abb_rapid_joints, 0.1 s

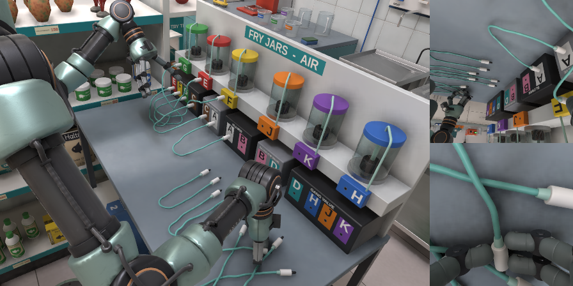R joints -3 42 98 34 -88 -25, 428 -471 851, 9 -13 -99, 86 51 2, 10, tips 0 -15 129, 12 11 130, -12 13 130. L joints 32 -8 95 37 -113 -149, 558 37 1069, 9 -66 -75, 99 14 0, 126, tips 0 75 146, 12 -74 146, -12 -74 147. Torso joints 779. Base. Camera -28 -668 1516, 63 51 -59, 67 -74 7
T_ROB_R: MoveAbsJ [-3.0,41.8,98.4,34.1,-88.4,-25.3], vmax, fine, tool0;
T_ROB_R: g_MoveTo 9.8;
T_ROB_R: Set_thumb [0.0,-15.2,129.1];
T_ROB_R: Set_index [11.5,10.8,130.3];
T_ROB_R: Set_middle [-11.5,12.8,130.3];
T_ROB_L: MoveAbsJ [32.5,-8.1,95.0,37.2,-112.9,-148.9], vmax, fine, tool0;
T_ROB_L: g_MoveTo 126.1;
T_ROB_L: Set_thumb [0.0,75.3,145.5];
T_ROB_L: Set_index [11.5,-73.8,146.5];
T_ROB_L: Set_middle [-11.5,-73.7,146.9];
Set_torso [779.4];
Set_base [0.0,0.0,0.0];

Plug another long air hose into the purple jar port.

T_ROB_R: MoveAbsJ [-3.2,42.0,98.6,34.2,-88.4,-25.1], vmax, fine, tool0;
T_ROB_R: g_MoveTo 0.0;
T_ROB_R: Set_thumb [0.0,-1.5,121.0];
T_ROB_R: Set_index [11.5,0.6,124.3];
T_ROB_R: Set_middle [-11.5,1.1,124.3];
T_ROB_L: g_MoveTo 125.9;
T_ROB_L: Set_thumb [0.0,75.6,145.8];
T_ROB_L: Set_index [11.5,-74.4,146.8];
T_ROB_L: Set_middle [-11.5,-74.0,146.8];
Set_base [-0.1,0.0,0.0];
